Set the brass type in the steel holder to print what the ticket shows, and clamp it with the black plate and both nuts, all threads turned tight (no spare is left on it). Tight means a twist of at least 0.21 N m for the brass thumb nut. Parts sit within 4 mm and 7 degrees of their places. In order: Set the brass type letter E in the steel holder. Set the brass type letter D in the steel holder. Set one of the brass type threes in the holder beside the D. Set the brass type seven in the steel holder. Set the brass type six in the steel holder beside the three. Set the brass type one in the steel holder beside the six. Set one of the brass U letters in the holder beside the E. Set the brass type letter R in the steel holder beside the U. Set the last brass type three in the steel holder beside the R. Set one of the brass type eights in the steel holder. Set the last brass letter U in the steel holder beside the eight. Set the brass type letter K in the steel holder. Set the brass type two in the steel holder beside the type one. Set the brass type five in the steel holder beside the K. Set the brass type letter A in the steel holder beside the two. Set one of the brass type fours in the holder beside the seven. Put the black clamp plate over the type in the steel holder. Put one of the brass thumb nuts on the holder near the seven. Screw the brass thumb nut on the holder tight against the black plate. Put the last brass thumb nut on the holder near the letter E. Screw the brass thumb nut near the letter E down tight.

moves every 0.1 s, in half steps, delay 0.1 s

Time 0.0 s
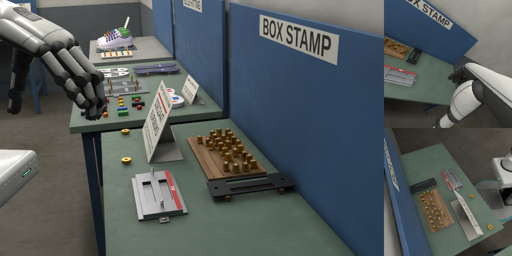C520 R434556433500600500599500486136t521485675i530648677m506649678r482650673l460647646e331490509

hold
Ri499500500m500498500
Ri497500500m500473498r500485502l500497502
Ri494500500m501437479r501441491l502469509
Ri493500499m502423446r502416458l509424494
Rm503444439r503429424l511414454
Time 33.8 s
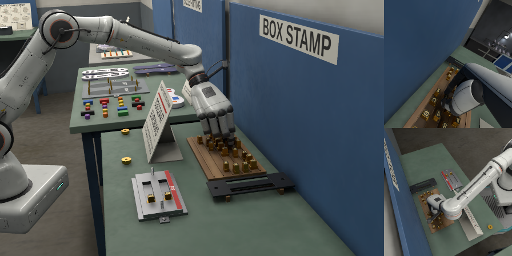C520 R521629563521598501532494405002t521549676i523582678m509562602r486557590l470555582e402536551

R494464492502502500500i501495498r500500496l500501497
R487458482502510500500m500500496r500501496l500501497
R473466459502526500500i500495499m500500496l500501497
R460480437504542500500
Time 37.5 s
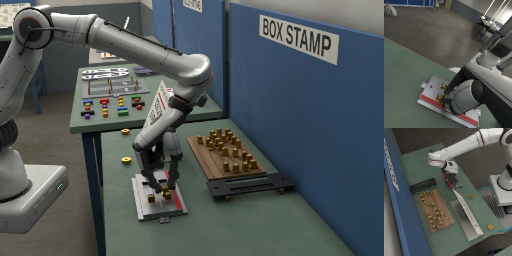C520 R475627488509598482402505481002t522549677i522582679m509563595r486559584l470557576e405535521

R508506500495500516500
R504508498498500506500
R500506494
R498504494
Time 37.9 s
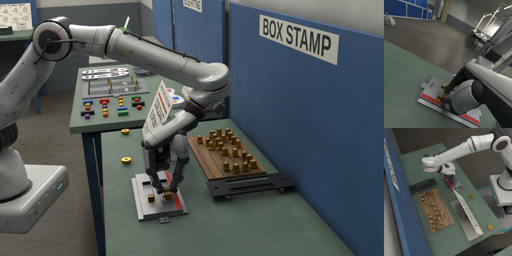C520 R477629488499598480402495481002t522549677i522582679m509563595r486559584l470557576e411539521

hold
R498500500
R498500500
hold
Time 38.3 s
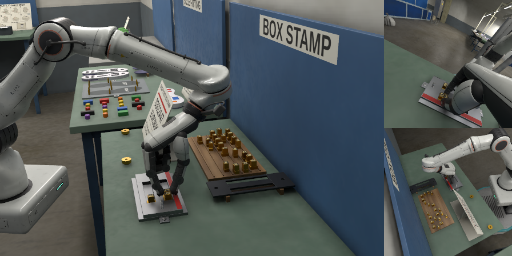C520 R477630488499598480402495481002t522549677i522582679m509563595r486559584l470557576e411539521

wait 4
R498500500
hold
hold
Rt500503499i500497499
R498502500t499500500i500499500
Rt500499500i500501500
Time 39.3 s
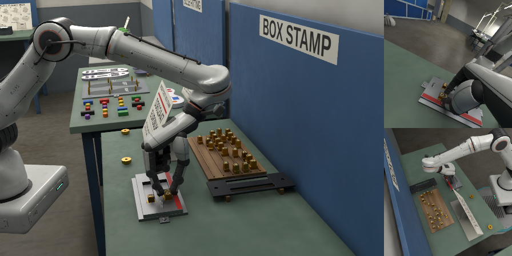C520 R477630488499598480402495481002t522549677i522583679m509563595r486559584l470557576e411539521

R498498500t500498500i500502500
R498490500t500497500i500502499
R500478502t500496500i500503500
R504462514500494500500t500496500i499504500
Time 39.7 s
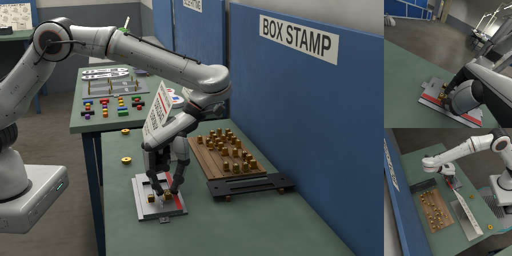C520 R477628488499598480402495480005t521547677i523584678m509563595r486559584l470557576e410539521

R511454532502486500500t500501500i499502500m500500503r500499503l500499502
R524456563504474502500t500502500m500498505r500497505
R535466591504462504500i500499500m500498506r500497505l500499502
R543472603504452504500m500498505r500498504l500500502
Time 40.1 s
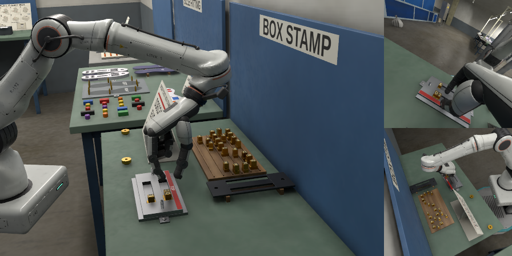C520 R480620495501598482405495470007t522546677i522587678m509562597r486558586l469557578e409537525

R547476600504446502500m499500503r500500503l501500502
R547480590504440502500m499500503r500500503l501500502
R547484582502436502500m499501503l501500502
R548488578502432502500i501500500r500501502l500500502
